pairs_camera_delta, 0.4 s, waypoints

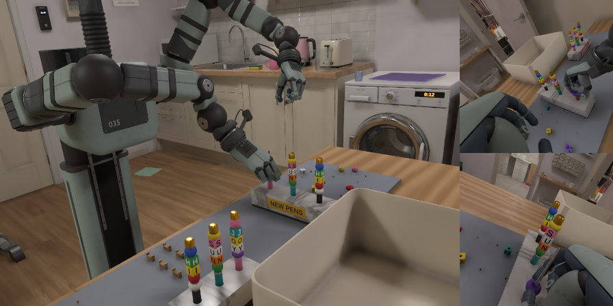R 98 63 833, 45 75 48, 53 21 -82, 6, tips 15 25 90, 15 51 92, 6 37 56, -8 35 50. L 143 -131 945, -25 95 19, -39 -27 88, 12, tips 14 -22 91, 14 -57 91, 5 -37 62, -9 -34 56. Base. Camera 410, -8 -94 -32

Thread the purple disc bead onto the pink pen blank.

R: position x=+0 y=+0 z=+0 rotation rx=+0.0 ry=+0.0 rz=+0.0 grip=+8 thumb thumb_x=-1 thumb_y=-7 thumb_z=+1 index index_x=-1 index_y=+7 index_z=-1 middle middle_x=+0 middle_y=+0 middle_z=+1 ring ring_x=+0 ring_y=-1 ring_z=+1 | L: position x=+0 y=+0 z=+0 grip=-1 thumb thumb_x=+0 thumb_y=+0 thumb_z=+0 index index_x=+0 index_y=+0 index_z=+0 middle middle_x=+0 middle_y=+0 middle_z=-1 ring ring_x=+0 ring_y=+0 ring_z=+0
